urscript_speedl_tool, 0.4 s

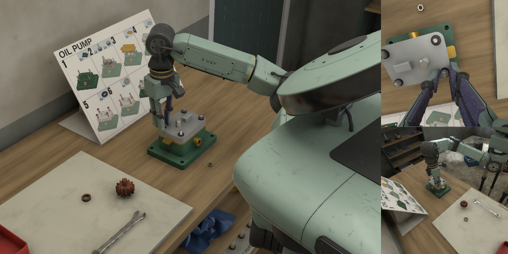R -71 740 1087, 0 100 0, -76 0 -65, 19. Base. Camera 848, 1 57 82, 100 -1 0

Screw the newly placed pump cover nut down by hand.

speedl(in_tool([0.000, 0.000, 0.000, 0.00, 0.00, -0.02]), a=5)
rq_move(255)
set_base([0.000, 0.000, 0.000])
